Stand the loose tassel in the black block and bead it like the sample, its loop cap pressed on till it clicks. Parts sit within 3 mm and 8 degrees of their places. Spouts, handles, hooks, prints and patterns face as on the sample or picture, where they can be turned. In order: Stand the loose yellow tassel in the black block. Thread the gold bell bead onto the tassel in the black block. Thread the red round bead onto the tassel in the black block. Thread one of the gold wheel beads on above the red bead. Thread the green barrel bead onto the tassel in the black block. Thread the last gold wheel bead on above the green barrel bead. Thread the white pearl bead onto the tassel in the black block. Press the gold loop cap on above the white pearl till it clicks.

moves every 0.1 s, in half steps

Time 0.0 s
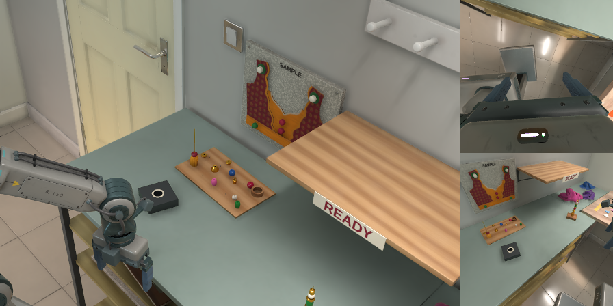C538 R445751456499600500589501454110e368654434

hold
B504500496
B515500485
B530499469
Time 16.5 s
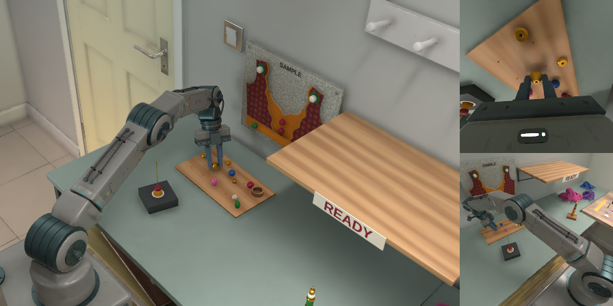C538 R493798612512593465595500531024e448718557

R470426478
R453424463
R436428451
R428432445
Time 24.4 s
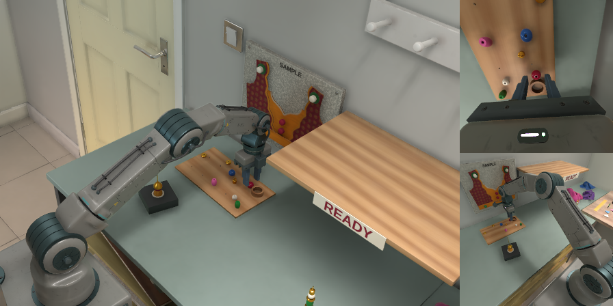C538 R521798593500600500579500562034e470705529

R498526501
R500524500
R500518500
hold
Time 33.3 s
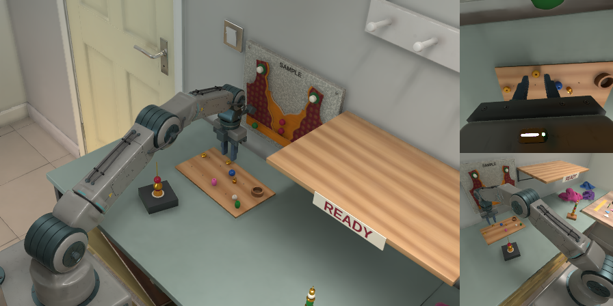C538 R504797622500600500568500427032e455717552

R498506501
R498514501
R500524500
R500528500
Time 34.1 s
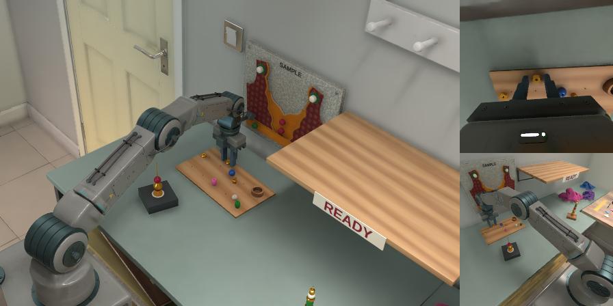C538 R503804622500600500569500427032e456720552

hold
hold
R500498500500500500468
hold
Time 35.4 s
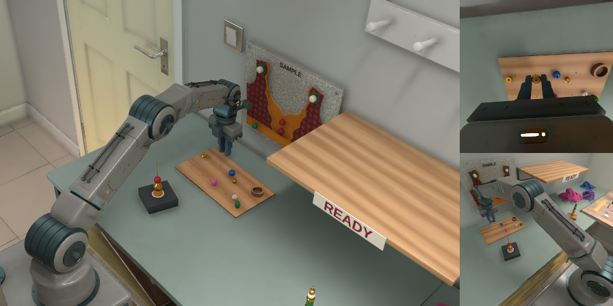C538 R498789618501600501569500427019e452707549

R429438439498500501500
R423444436
R423448436
R423448436
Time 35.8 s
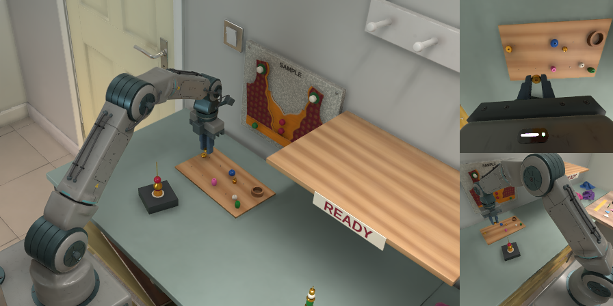C538 R483778605501600500568500427019e442686538

R422446434
R422446434
R423446436
R425454437
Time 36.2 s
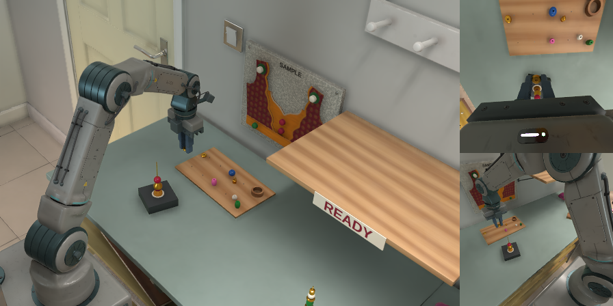C538 R468767592501600500569500427019e431670524

R426466439
R431482442
R439496449
R452504459
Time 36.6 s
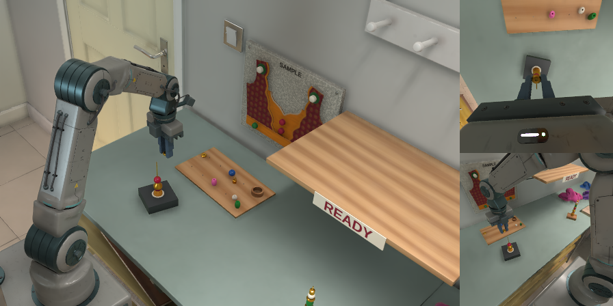C538 R455764580500600500569500427019e421662512

R468506472501500502500
R480506485
hold
hold
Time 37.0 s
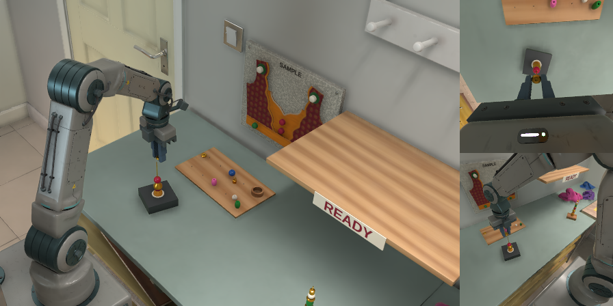C538 R451765578500600501568500427019e419660509

hold
hold
R499500498
R498502497
R493504495
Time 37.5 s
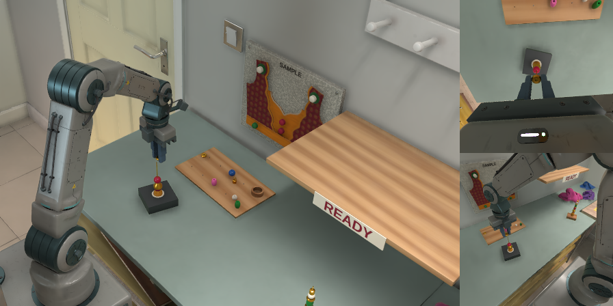C538 R451765577500600500568500427019e419660509

R493504495
R493502495
R493502495
R495506497
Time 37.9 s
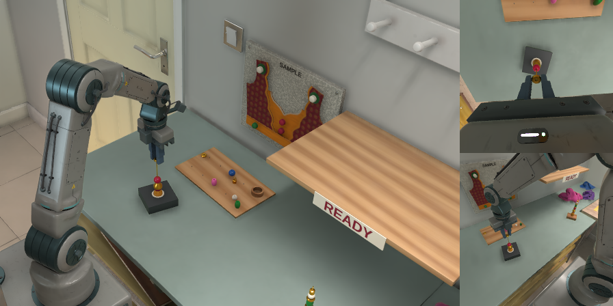C538 R450766576500600500568500427019e418660508

R498508497
R499510498
R500512500
R500510500
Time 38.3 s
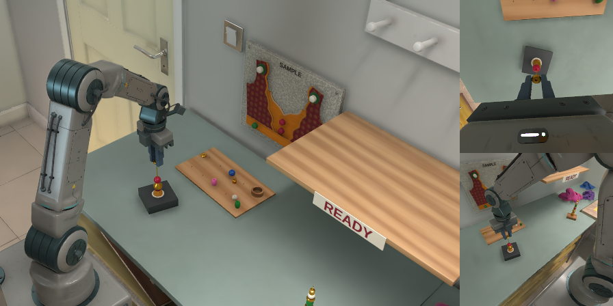C538 R449768576500600500568500427019e418660509

hold
hold
hold
R500508500
R500520500
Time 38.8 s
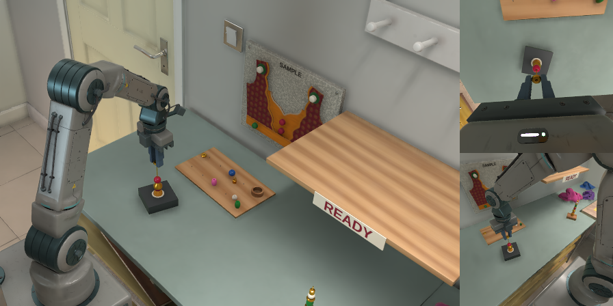C538 R449769576500600500568500427019e419660509

R500536500
R500548500
R500550500
R500544500
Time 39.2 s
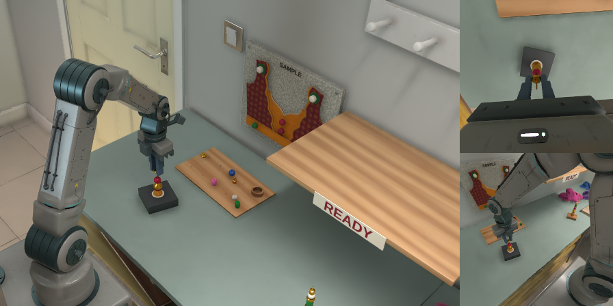C538 R449777576500600500568500427019e421663514

R500528500
R500518500
R500508500
hold
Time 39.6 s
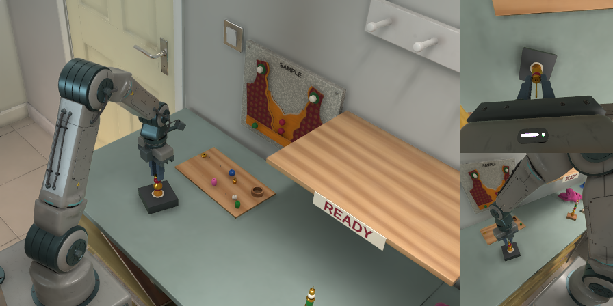C538 R449782576500600500568500427019e422664516

hold
R500502500500500500514
hold
hold
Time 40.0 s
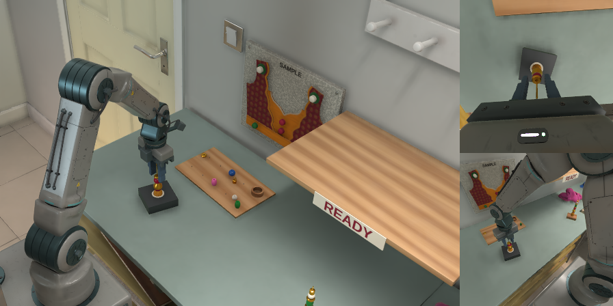C538 R449782576500600500568500427033e422664516

hold
R504498502
R512496508
R529494520500498500500
